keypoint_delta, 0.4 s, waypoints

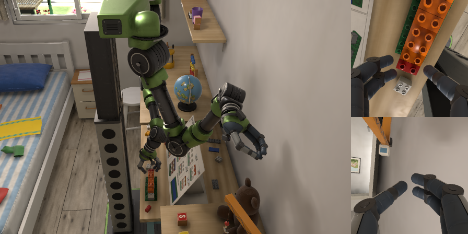R 253 627 656, 49 30 -82, 81 20 55, 6, tips 0 -12 146, 12 11 147, -12 11 147. L -110 1242 1159, 8 100 -1, -94 7 -33, 43, tips 0 30 146, 12 -32 147, -12 -26 146. Base. Camera 1305, 1 61 80, 100 -2 0

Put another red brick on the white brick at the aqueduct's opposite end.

R500500500503501502496499497t500500500i500500500m500500500 L500486500496500499504500502t500501500i500501500m500497501
